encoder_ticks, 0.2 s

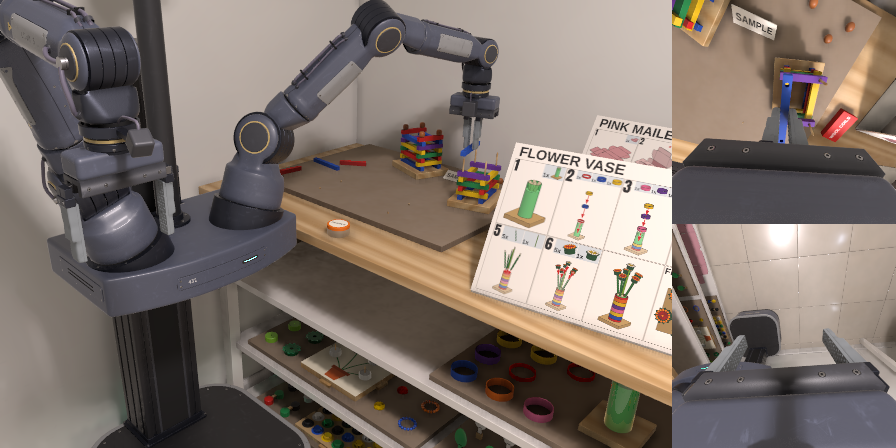R joints 4 10 2 88 -21 82 0, 428 -318 1089, 0 0 -100, 0 -100 0, 110. L joints 28 34 -60 64 25 77 26, 282 680 985, 0 0 -100, 96 27 0, 11. Torso joints 495. Base. Camera 1147 -650 1426, -65 65 -39, 70 71 0
2097,2160,2067,3049,1814,2979,2051,110,2367,2431,1366,2777,2335,2922,2345,11,495,0,0,2048

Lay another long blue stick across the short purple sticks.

2097,2160,2067,3049,1814,2979,2051,110,2372,2437,1371,2784,2339,2909,2341,9,495,0,0,2048
